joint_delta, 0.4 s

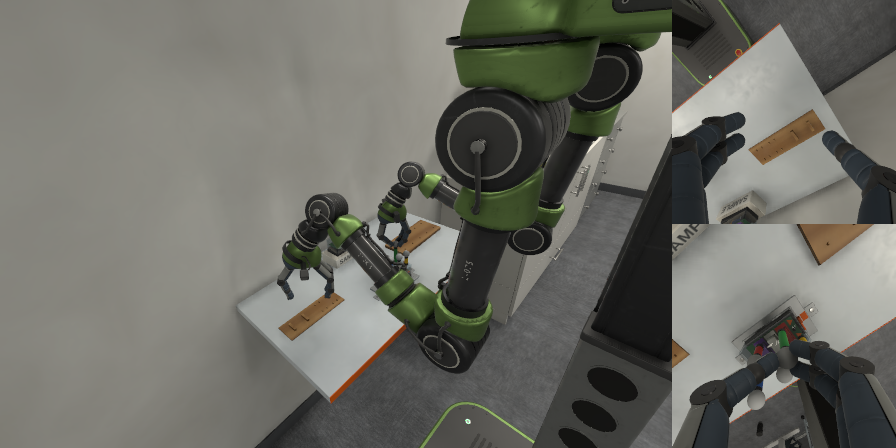R joints -15 1 115 24 -89 141, 465 -77 1004, -4 -7 -100, -50 -86 8, 8, tips 0 -12 143, 12 14 146, -12 12 145. L joints 3 -2 128 -28 -96 -144, 448 294 1061, 0 0 -100, 64 77 0, 76, tips 0 47 145, 12 -46 147, -12 -46 147. Torso joints 748. Base. Camera -68 627 1611, 65 -56 -51, -69 -72 -9

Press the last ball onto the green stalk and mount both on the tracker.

R502493474502527486492t500520490i500480491m500483493 L500503496500500500501t500501500i500499500m500500500 B500500500
